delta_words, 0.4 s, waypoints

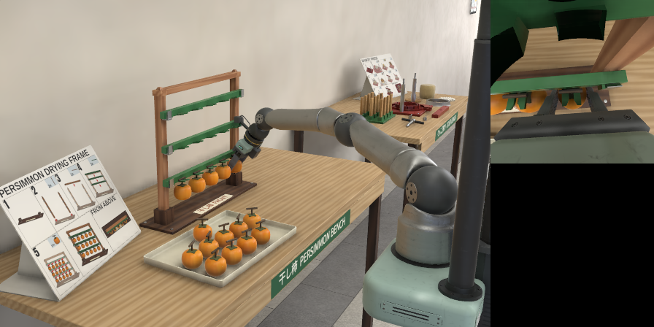R -41 611 1972, -50 82 29, 50 0 86, 53. Base. Camera 714, 0 29 96, 100 0 0

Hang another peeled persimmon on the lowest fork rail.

R right 0 tipaway 0 open 15 B501500500
